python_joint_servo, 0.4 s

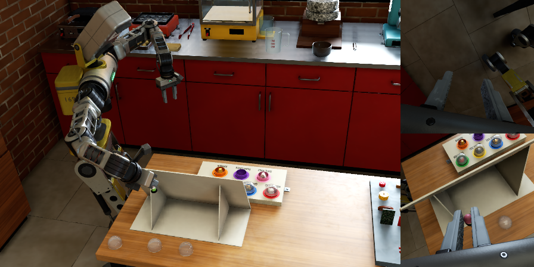R joints 118 88 -98 39 -64 111 -95, 316 -635 1108, 35 54 -76, 84 -54 0, 13. L joints 102 52 -107 130 -89 80 22, 330 172 973, 0 0 -100, -82 -57 0, 45. Torso joints 442. Base. Camera 514 -1775 2034, -2 84 -55, 100 -2 -7
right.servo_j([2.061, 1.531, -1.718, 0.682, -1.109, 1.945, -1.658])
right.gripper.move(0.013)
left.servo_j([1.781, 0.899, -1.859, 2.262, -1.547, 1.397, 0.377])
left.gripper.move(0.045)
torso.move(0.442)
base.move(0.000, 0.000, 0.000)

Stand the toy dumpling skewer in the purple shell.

right.servo_j([2.242, 1.345, -1.798, 0.713, -1.190, 1.966, -1.471])
right.gripper.move(0.003)
left.servo_j([1.783, 0.900, -1.858, 2.262, -1.544, 1.398, 0.376])
